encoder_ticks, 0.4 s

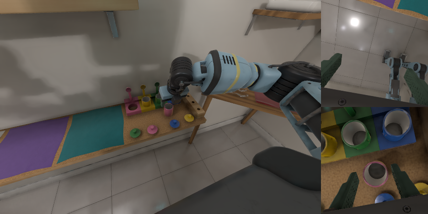R joints 123 45 -89 110 -109 83 -112, 567 -198 80, 35 0 -94, -3 -100 -1, 57. L joints 29 113 30 128 122 -94 46, 353 352 240, 0 0 -100, 0 -100 0, 110. Torso joints 289. Base. Head -20 46. Camera 225 -28 441, 65 -24 -72, -35 -94 0
3453,2556,1040,3304,807,2990,777,57,2378,3329,2387,3502,3439,984,2571,110,289,0,0,2048,1818,2570

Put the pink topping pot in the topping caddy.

3437,2556,1032,3302,791,2975,773,57,2378,3330,2388,3502,3439,984,2571,110,289,0,0,2048,1818,2570
